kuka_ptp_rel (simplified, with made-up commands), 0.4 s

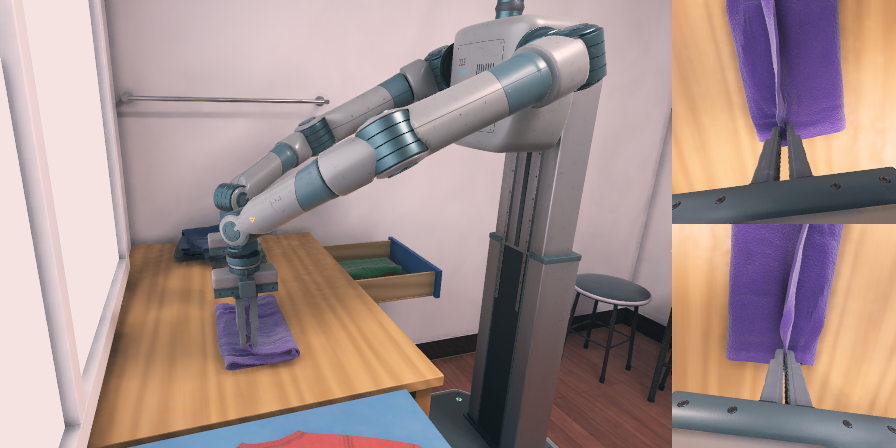R joints 62 13 -89 49 73 -69 -51, 706 -133 816, -2 0 -100, 100 0 -2, 4. L joints 70 9 -113 47 94 -58 -49, 708 115 816, -2 0 -100, -100 0 2, 10. Torso joints 896. Base. Camera 800 985 1335, -30 -91 -28, -95 30 3

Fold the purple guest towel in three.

R: PTP_REL {A1 -1.00, A2 -0.37, A3 -0.08, A4 -0.87, A5 -1.66, A6 2.40, A7 0.28}
R: GRIP(1.0)
L: PTP_REL {A1 -1.23, A2 -0.15, A3 0.03, A4 -0.71, A5 -1.70, A6 2.36, A7 0.55}
L: GRIP(5.3)
